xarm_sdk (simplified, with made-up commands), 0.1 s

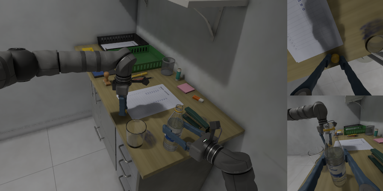R 636 13 110, 25 95 -17, 97 -26 0, 52. L 640 264 41, 0 0 -100, -84 -54 0, 29. Camera 150 -162 619, 67 44 -60, 59 -80 8
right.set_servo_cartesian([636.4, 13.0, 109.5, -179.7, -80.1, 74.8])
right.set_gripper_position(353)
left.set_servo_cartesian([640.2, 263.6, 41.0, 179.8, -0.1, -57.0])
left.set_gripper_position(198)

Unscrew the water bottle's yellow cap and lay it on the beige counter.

right.set_servo_cartesian([636.4, 13.2, 109.6, -179.5, -80.1, 74.6])
right.set_gripper_position(344)
left.set_servo_cartesian([639.7, 271.1, 21.0, 180.1, -0.1, -57.1])
left.set_gripper_position(154)
